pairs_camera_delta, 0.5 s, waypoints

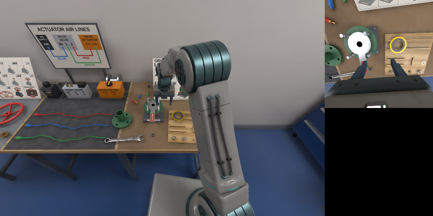R 9 -29 793, -1 66 75, 100 0 0, 68. Base. Camera 740, 0 -66 -75

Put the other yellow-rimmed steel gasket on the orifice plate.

position x=+87 y=+19 z=+50 grip=+32 | base forward=+0 left=+0 turn_left=+0.0
